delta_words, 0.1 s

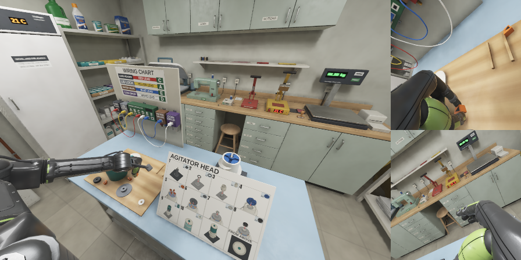R 505 179 144, -60 38 70, 77 4 63, 96, tips 15 -12 123, 21 106 124, 4 106 125, -13 107 122, -28 104 102. L -318 568 471, -24 97 1, -2 0 -100, 1, tips 15 -35 124, 16 -57 125, 7 -44 64, -10 -41 57, -22 -41 52. Base. Camera 649, 0 53 85, 100 0 0

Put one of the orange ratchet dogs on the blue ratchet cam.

R right 0 L right 42 up 45 away 9 cw 14 close 1t502487496i502514495m500499499r499499498l500500499 B500500500
